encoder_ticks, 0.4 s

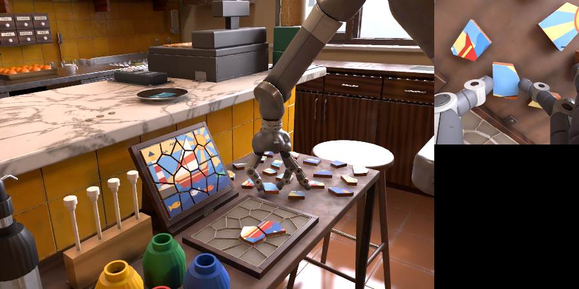R joints -42 38 -28 112 17 44 119, 537 161 32, 0 0 -100, -70 -71 0, 36, tips 0 -32 175, 30 102 173, 0 28 177, -30 105 172. Torso joints 708. Base. Camera -15 1039 517, 62 -71 -33, -76 -65 -3
1573,2475,1728,3319,2237,2545,3405,36,0,-32,175,30,102,173,0,28,177,-30,105,172,708,0,0,2048

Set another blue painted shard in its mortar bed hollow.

1541,2441,1722,3308,2182,2590,3385,21,0,-25,173,30,96,176,0,18,175,-30,107,170,708,0,0,2048
